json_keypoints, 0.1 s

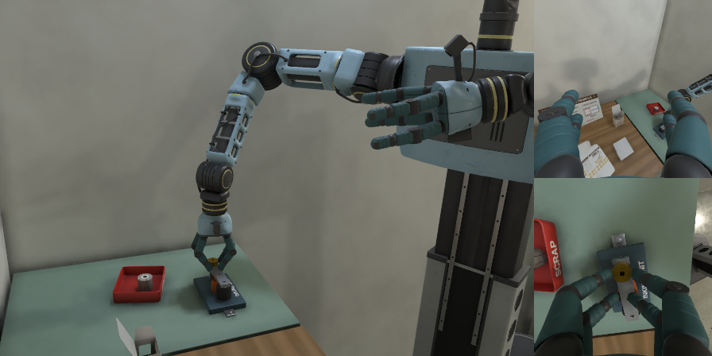R 328 -480 76, 0 0 -100, -82 58 0, 23, tips 18 -21 131, 19 18 131, -19 14 130, -19 -13 130. L 439 -22 512, 54 -81 -22, -83 -56 3, 112, tips 19 66 131, 19 -66 131, -19 -66 131, -19 66 131. Camera 1020 292 620, -72 -63 -30, -67 74 4
{"right": {"points": [327.5, -480.4, 196.2, 345.5, -492.8, 76.3, 310.3, -467.9, 76.2], "thumb": [18.4, -20.9, 130.8], "index": [18.6, 18.4, 130.8], "middle": [-18.6, 14.1, 130.0], "ring": [-18.6, -13.5, 130.1]}, "left": {"points": [374.6, 75.0, 539.0, 384.7, -59.3, 514.2, 493.9, 14.3, 510.2], "thumb": [18.6, 66.1, 131.0], "index": [18.6, -66.2, 131.0], "middle": [-18.6, -66.2, 131.0], "ring": [-18.6, 66.2, 131.0]}}

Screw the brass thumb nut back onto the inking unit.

{"right": {"points": [330.4, -482.6, 196.1, 339.9, -492.3, 76.1, 321.2, -472.7, 76.1], "thumb": [18.4, -9.8, 127.2], "index": [18.6, 2.3, 124.3], "middle": [-18.6, 0.9, 123.9], "ring": [-18.6, 0.2, 124.1]}, "left": {"points": [374.8, 74.9, 539.0, 384.8, -59.3, 514.1, 494.0, 14.2, 510.2]}}
